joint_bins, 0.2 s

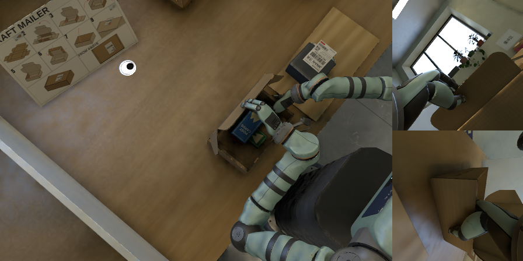R joints 22 30 -33 104 53 -57 -51, 487 -99 37, 67 -5 -74, -2 100 -9, 3, tips 13 30 104, 17 46 105, 7 46 105. L joints 50 26 -57 122 2 -110 105, 510 34 284, 78 1 -62, -62 -2 -78, 0, tips 12 -33 104, 18 -43 105, 1 -43 105. Torso joints 256. Base. Camera 417 379 1422, 13 -17 -98, -77 -64 0

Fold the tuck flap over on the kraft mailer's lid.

129 128 128 127 128 128 128 0 128 128 128 128 128 128 128 128 128 127 134 101 115 80 135 157 0 128 128 128 128 128 128 128 128 128 128 128 128 128
